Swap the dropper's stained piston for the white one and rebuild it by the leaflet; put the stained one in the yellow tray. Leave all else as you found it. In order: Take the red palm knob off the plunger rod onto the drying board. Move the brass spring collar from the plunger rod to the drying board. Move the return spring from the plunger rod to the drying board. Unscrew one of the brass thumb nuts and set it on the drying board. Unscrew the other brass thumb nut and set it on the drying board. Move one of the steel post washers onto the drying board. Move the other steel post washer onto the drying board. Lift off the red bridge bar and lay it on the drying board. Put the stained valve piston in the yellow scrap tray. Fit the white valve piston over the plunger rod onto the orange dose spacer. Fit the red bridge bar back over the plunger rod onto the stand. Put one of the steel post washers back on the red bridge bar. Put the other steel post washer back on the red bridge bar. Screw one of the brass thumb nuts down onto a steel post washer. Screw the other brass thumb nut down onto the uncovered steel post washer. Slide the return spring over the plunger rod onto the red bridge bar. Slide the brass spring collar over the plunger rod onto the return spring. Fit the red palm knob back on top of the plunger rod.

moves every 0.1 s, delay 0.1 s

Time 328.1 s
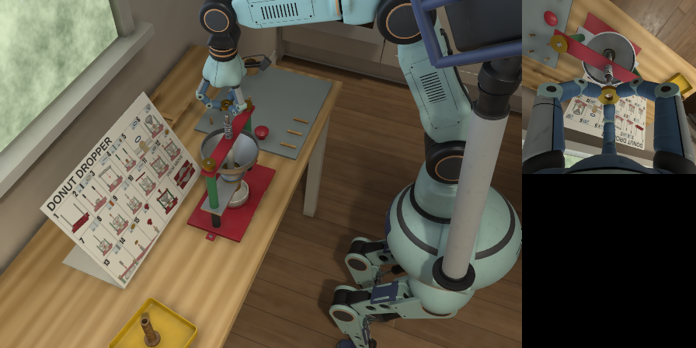C550 R481695466500600500461500408024t500480631i517510632m483510632e566620449

R500522500
R500517500
R500515500
R500513500
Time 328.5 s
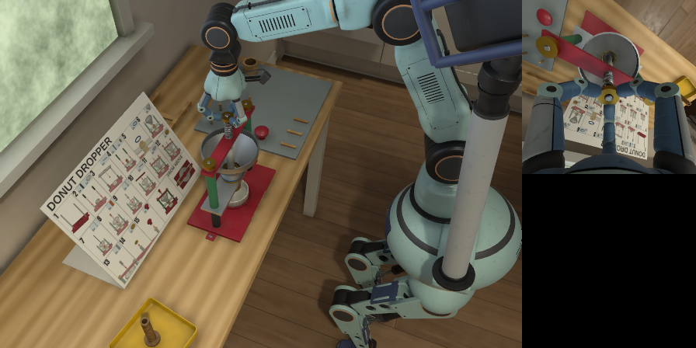C550 R481704465500600500461500408024t500480631i517510632m483510632e564621450

R500508500
hold
hold
Rt500502499i495499498m505497498
R500499500t500501499i498500499m502499499
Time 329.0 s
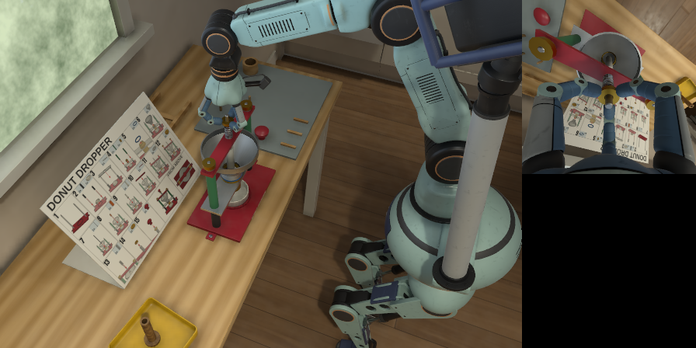C550 R481707465500600500461500408024t500480631i517510632m483510632e563622450

R500497500t500499500i501500500m499501500
R500496500t500497500i503501500m498502500
Rt500495500i504502500m496502500
Rt500496500
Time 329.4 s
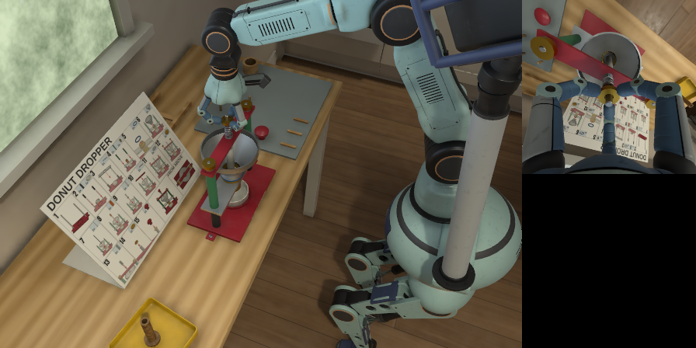C550 R481706466500600500461500408027t500478631i519510632m481511632e564622450

Ri503502500m497501500
Rt500499501
R500499500t500499501
R500491500
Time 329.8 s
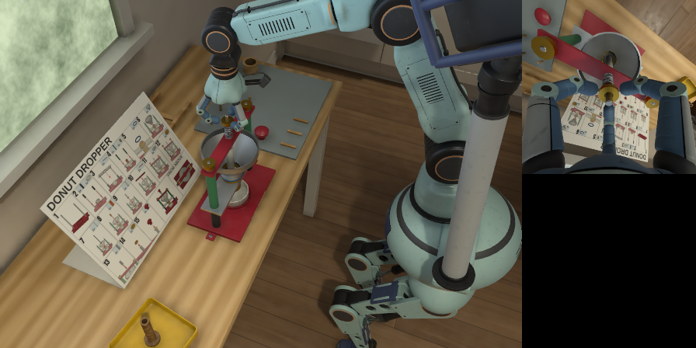C550 R481706466500600500461500408035t500474632i522512632m478513632e564622450

R500482501t500495500i505503500m495503500
R501474503t500491505i510506506m490506506
R503471507t500490506
R507478519
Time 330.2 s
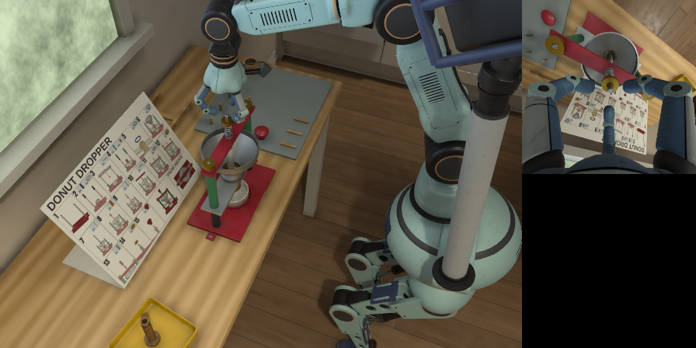C550 R481697466500600500461500408049t500468635i528516635m472516635e565621450

R511489532
R514497542
R517500548
R518502550
